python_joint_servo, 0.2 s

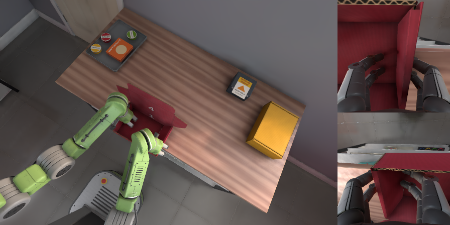R joints -17 -11 66 57 39 -134 -30, 524 -111 39, 16 -14 -98, -4 99 -15, 39, tips 19 -31 146, 18 25 145, -18 23 146, -18 -31 146. L joints -12 3 60 43 46 -132 -28, 556 102 19, 3 3 -100, -3 100 3, 41, tips 18 27 146, 18 -29 147, -18 -28 147, -18 28 147. Torso joints 685. Base. Camera 422 -170 947, 29 11 -95, 53 -85 7
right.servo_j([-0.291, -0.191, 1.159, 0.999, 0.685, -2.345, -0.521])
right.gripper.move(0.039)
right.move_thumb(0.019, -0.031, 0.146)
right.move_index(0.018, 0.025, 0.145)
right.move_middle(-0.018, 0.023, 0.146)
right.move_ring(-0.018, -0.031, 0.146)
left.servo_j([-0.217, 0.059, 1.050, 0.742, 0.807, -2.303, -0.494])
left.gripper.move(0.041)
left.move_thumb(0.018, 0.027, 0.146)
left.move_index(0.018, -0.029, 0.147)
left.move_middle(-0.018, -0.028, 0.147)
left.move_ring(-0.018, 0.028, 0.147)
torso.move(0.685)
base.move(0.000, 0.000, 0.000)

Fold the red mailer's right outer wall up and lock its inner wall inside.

right.servo_j([-0.287, -0.179, 1.140, 0.989, 0.675, -2.336, -0.536])
right.gripper.move(0.014)
right.move_thumb(0.019, -0.018, 0.143)
right.move_index(0.018, 0.011, 0.142)
right.move_middle(-0.018, 0.010, 0.141)
right.move_ring(-0.018, -0.010, 0.141)
left.servo_j([-0.223, 0.059, 1.032, 0.746, 0.785, -2.286, -0.499])
left.gripper.move(0.057)
left.move_index(0.018, -0.045, 0.149)
base.move(0.000, 0.000, -0.001)
